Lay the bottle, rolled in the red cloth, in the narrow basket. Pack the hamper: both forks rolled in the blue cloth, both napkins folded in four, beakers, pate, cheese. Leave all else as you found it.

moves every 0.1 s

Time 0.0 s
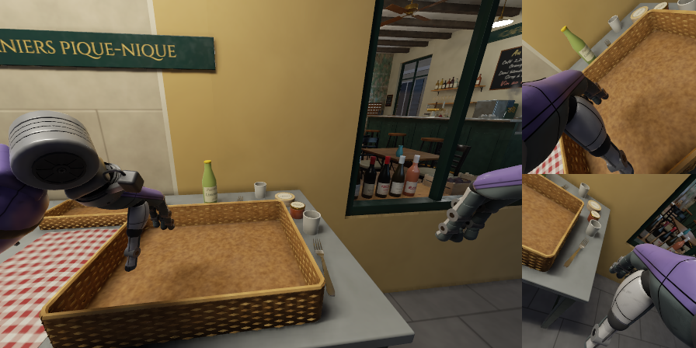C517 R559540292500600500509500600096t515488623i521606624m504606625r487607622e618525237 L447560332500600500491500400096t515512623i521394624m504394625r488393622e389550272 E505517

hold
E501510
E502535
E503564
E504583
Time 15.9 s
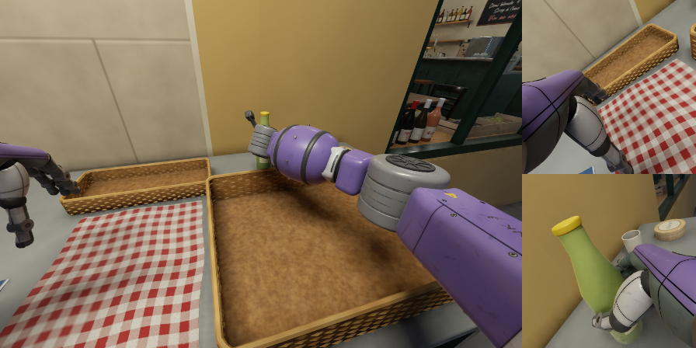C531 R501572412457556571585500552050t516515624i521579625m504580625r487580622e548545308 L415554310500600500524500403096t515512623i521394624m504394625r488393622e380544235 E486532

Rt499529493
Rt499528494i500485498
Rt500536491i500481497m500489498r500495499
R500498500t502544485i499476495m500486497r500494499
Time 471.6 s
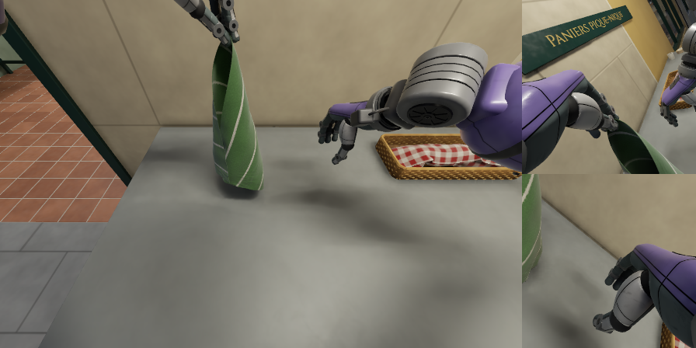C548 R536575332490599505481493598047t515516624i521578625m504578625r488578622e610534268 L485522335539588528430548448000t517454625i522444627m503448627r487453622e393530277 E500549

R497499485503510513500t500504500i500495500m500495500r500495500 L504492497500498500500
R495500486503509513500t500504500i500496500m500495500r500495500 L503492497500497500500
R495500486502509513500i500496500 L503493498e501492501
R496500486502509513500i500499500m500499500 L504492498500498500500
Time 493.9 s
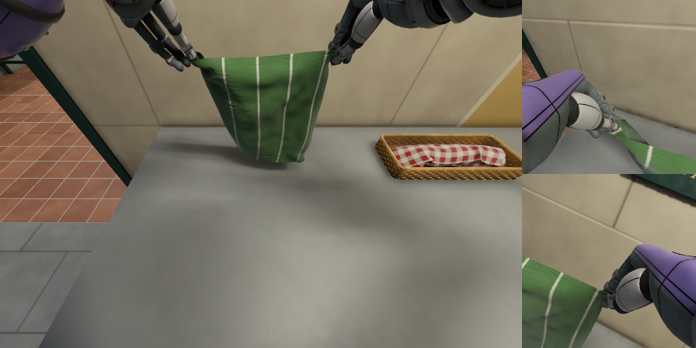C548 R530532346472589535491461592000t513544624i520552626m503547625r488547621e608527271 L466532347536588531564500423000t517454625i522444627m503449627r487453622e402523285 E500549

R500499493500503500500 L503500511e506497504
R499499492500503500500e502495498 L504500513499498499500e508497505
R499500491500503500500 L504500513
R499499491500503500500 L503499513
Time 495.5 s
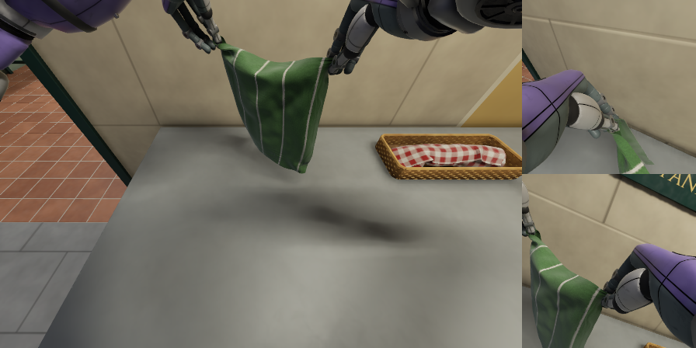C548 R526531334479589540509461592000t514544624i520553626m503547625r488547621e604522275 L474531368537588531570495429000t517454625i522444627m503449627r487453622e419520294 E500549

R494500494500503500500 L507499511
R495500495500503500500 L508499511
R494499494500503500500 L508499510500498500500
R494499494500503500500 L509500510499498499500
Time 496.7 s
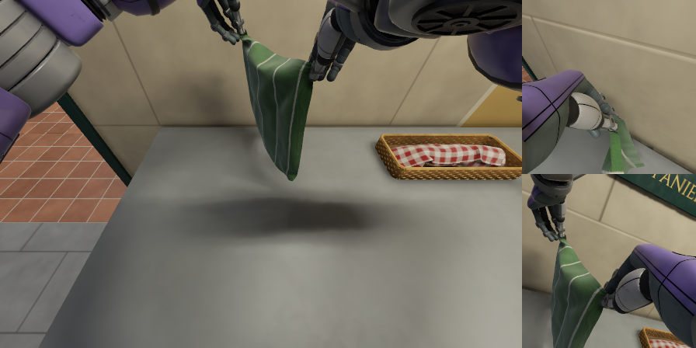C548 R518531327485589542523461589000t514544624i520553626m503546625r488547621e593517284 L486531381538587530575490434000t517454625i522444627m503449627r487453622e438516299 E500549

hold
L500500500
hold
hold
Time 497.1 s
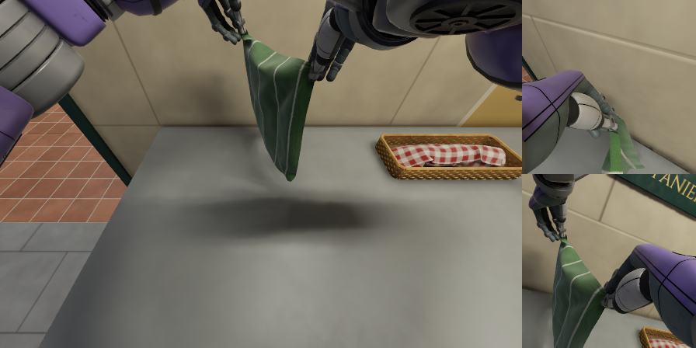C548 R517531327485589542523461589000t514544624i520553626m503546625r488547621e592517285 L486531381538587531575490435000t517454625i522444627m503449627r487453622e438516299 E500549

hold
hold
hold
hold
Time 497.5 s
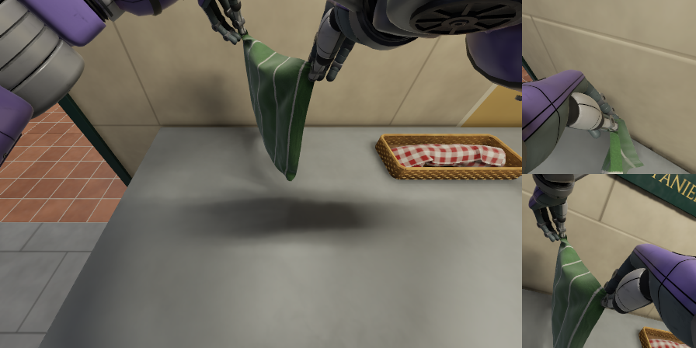C548 R518531327485589542523461589000t514544624i520553626m503546625r488547621e593517285 L486531381538587531575490435000t517454625i522444627m503449627r487453622e438516299 E500549

hold
hold
hold
hold
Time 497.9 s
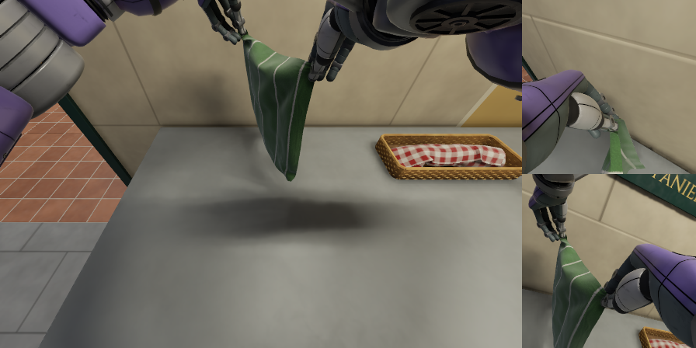C548 R518531327485589542523461589000t514544624i520553626m503546625r488547621e593517285 L486531381538587531575490435000t517454625i522444627m503449627r487453622e438516299 E500549

hold
hold
hold
hold
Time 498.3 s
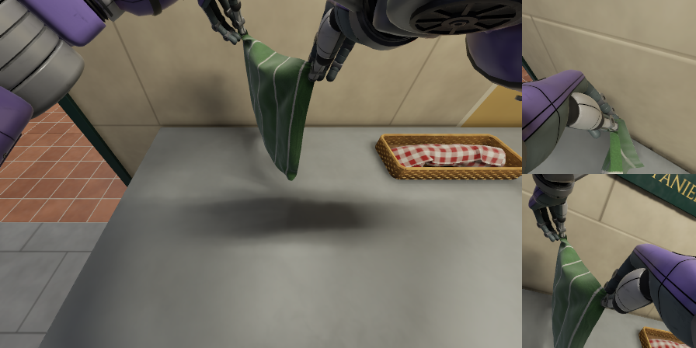C548 R518531327485589542523461589000t514544624i520553626m503546625r488547621e593517285 L486531381538587531575490435000t517454625i522444627m503449627r487453622e438516299 E500549

hold
hold
hold
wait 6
B495497500
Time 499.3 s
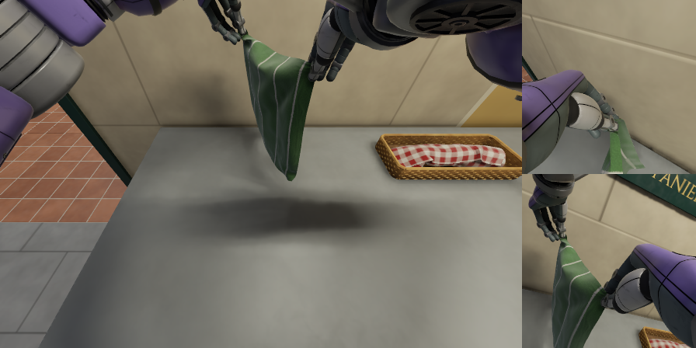C548 R518531327485589542523461589000t514544624i520553626m503546625r488547621e593517285 L486531381538587531575490435000t517454625i522444627m503449627r487453622e438516299 E500549

B485492500
B473486500
B462480500
B453475501
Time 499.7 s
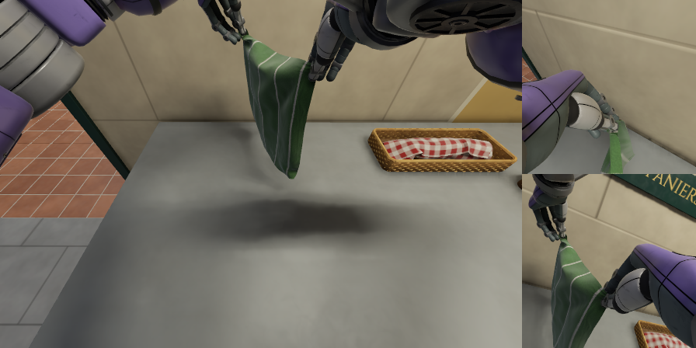C549 R518531327485589542523462590000t514544624i520553626m503546625r488547621e593517284 L486531381538587530575490435000t517454625i522444627m503449627r487453622e439516299 E500549

B448473501
B446471501
B447472500
B451474500
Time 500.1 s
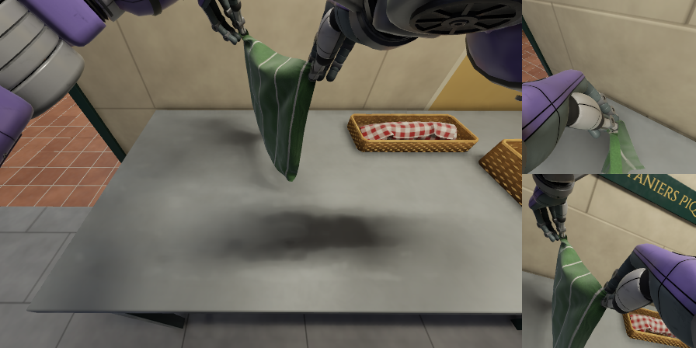C548 R517531327485589543523461589000t514544624i520553626m503546625r488547621e592517285 L486531381538587531575490435000t517454625i522444627m503449627r487453622e438516300 E500549

B457477500
B466482501
B477488500
L498502503499500500500 B489494500
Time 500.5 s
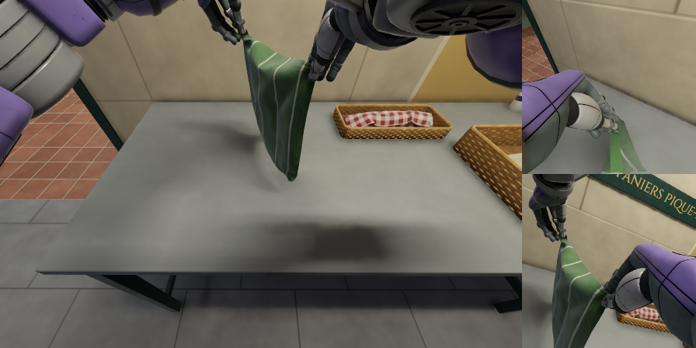C548 R517531327485589543523461589000t514544624i520553626m503546625r488547621e593517285 L486531381538587531575491435000t517454625i522444627m503449627r487453622e438517299 E500549

hold
hold
hold
hold
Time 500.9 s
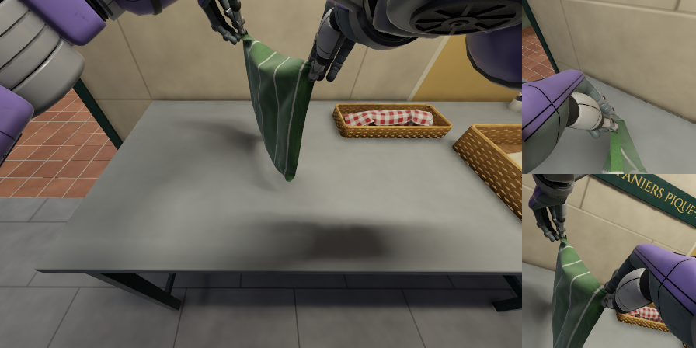C548 R518531327485589542523461589000t514544624i520553626m503546625r488547621e593517284 L486531381538587530575490435000t517454625i522444627m503449627r487453622e439516299 E500549

hold
hold
hold
hold
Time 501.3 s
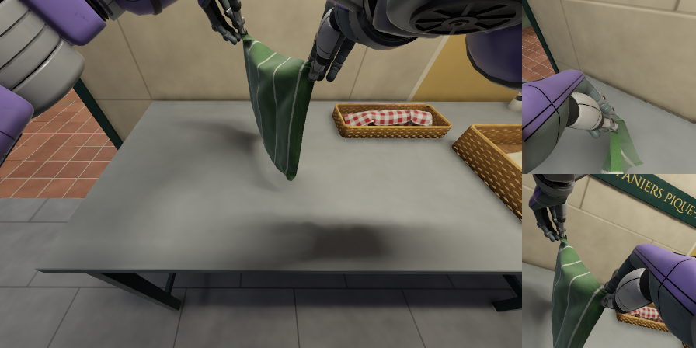C548 R518531327485589542523461589000t514544624i520553626m503546625r488547621e593517285 L486531381538587530575490435000t517454625i522444627m503449627r487453622e438516299 E500549

hold
hold
hold
hold
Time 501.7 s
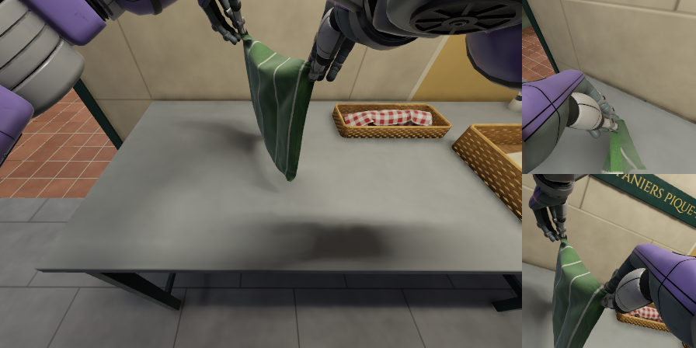C548 R518531327485589542523461589000t514544624i520553626m503546625r488547621e593517285 L486531381538587530575490435000t517454625i522444627m503449627r487453622e438516299 E500549

hold
hold
hold
hold
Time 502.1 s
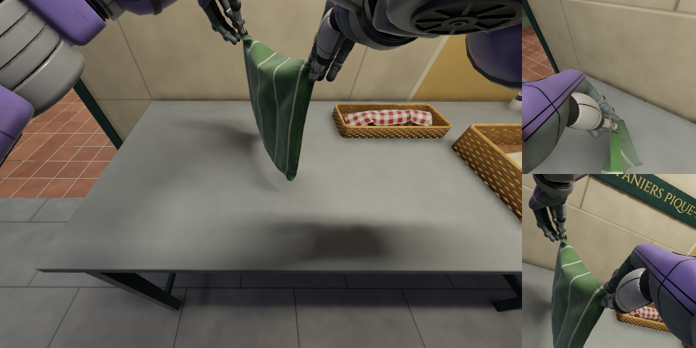C548 R518531327485589542523461589000t514544624i520553626m503546625r488547621e593517285 L486531381538587530575490435000t517454625i522444627m503449627r487453622e438516299 E500549

hold
R493500498 L491500496500499500500
R486501495500499500500 L482501492500497500500
R483501494e489489506 L477501491500497500500
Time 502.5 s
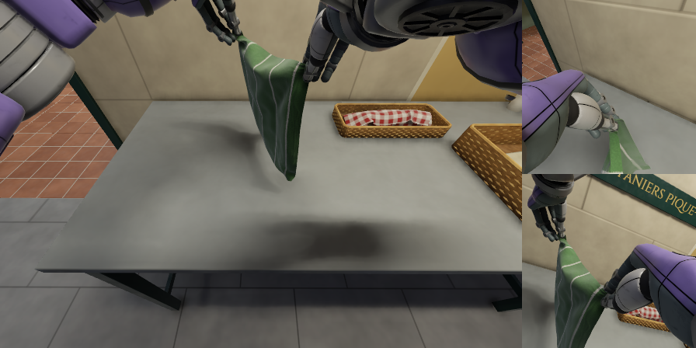C548 R515531327485589542522461589000t514544624i520553626m503546625r488547621e590516286 L484531380537587531576490436000t517454625i522444627m503449627r487453622e434517299 E500549

R483500494500498500500e490486504 L477501491500497500500
R484500494e488488505 L478501490500497500500
R484501494500499500500e486487505 L479501490499497500500
R484501495500499500500e486484503 L478501491499497500500
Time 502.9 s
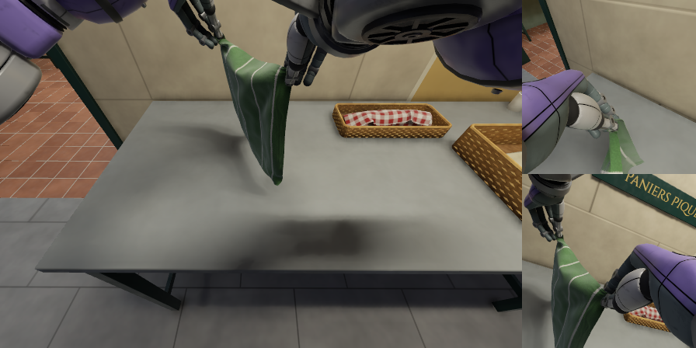C548 R507531324484589542520461590000t514544624i520553626m503546625r488547621e584511288 L473532375536587533579490440000t517454625i522444627m503449627r487453622e425519297 E500549

R484501495e487488504 L478500491500497500500
R484501494500498500500e486486502 L478501491500497500500
R484500494e486484501 L479501491500497500500
R483500495500499500500e485487503 L478501490500497500500
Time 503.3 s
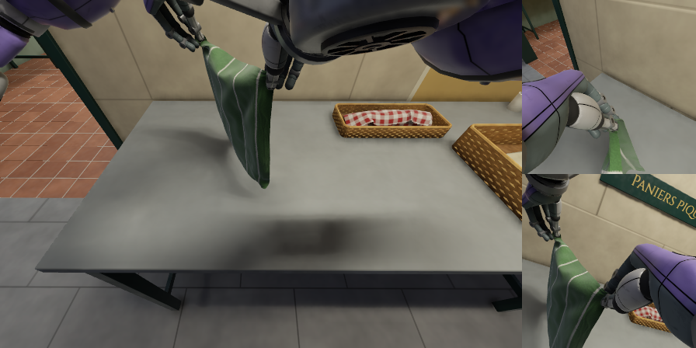C548 R501532321483589542519461590000t514544624i520553626m503547625r488547621e579504289 L464532371535587535582490443000t517454625i522444627m503449627r487453622e417520294 E500549

R483501495499498500500e485488502 L478502490499497500500
R483501495e484485500 L478501491499497500500
R484501494500499500500e484487501 L479500491500497500500
R484501494 L479501490500497500500
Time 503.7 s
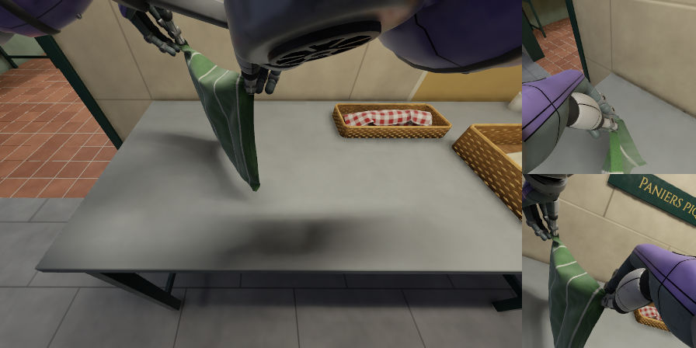C548 R493532319482589541517462591000t514544624i520553626m503547625r488547621e572499290 L454532367533587536584490447000t517454625i522444627m503449627r487453622e410522290 E500549

R484500495500498500500 L479500490500497500500
R484501495 L479501491500497500500
R484501495500499500500 L479501491500497500500
R483501495500499500500 L479501490499497500500
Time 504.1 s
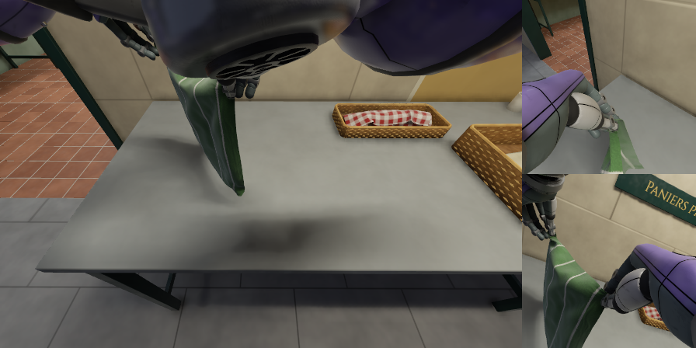C548 R487533317482589541515462591000t514544624i520553626m503547625r488547621e564498292 L446533363532587537586490450000t517454625i522444627m503449627r487453622e403523286 E500549

R483500495 L479501490499497500500
R483500494500498500500 L478501491500497500500
R484501494e485494500 L479501491500497500500e485499487
R484501495e484488497 L479500490500496500500
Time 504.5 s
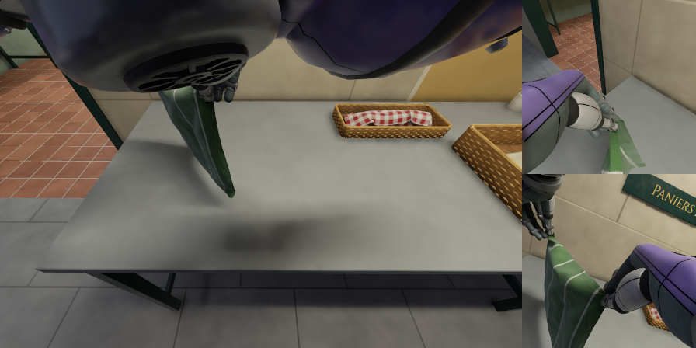C548 R479533314481589540513462591000t514544624i520553626m503547625r488547621e557497293 L436533359530587538588490455000t517454625i522444627m503449627r487453622e397524281 E500549

R483500495500499500500e484484494 L479500490500497500500
R483501495500498500500e484488495 L478501490500497500500
R483501495e484496499 L479501490500497500500
R483501495500499501500 L479500490500497500500
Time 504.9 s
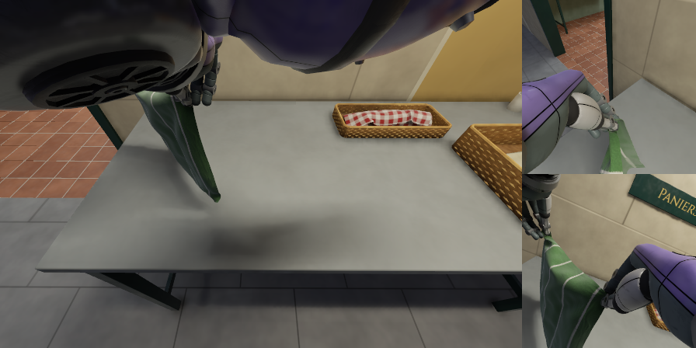C548 R473533313481589540512461592000t514544624i520553626m503547625r488547621e550492292 L427533355528587540590490458000t517454625i522444627m503449627r487453622e391524275 E500549

R483501495500498501500 L479501491500497500500
R483501495 L479501490500497500500
R485501495500499500500 L481501491500497500500
R491500497 L488500494
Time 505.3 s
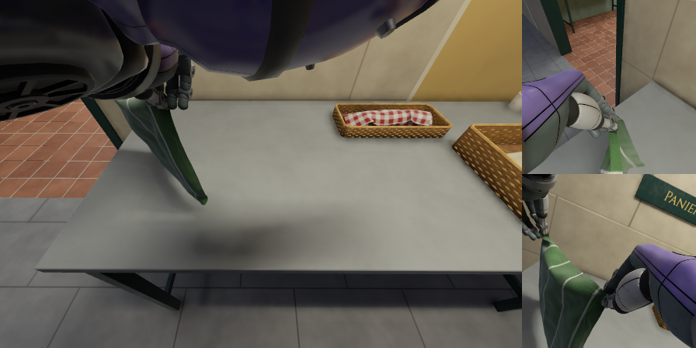C548 R465533310479589540510462592000t514544624i520553626m503547625r488547621e543492292 L418533351526587541592490462000t517454625i522444627m503449627r487453622e386525269 E500549

L496500498
hold
hold
hold
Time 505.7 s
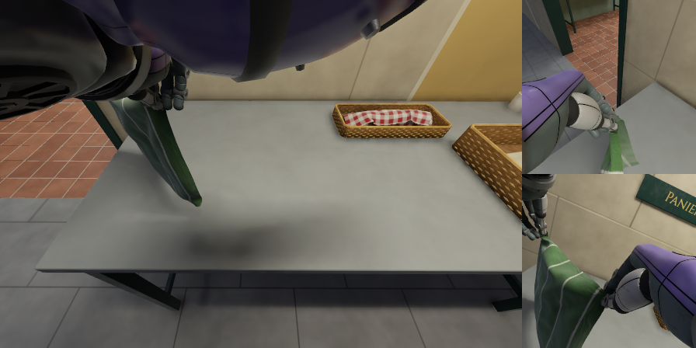C548 R464533310479589540510462592000t514544624i520553626m503547625r488547621e542492292 L416533350526587542592490463000t517454625i522444627m503449627r487453622e386525268 E500549

hold
hold
hold
hold
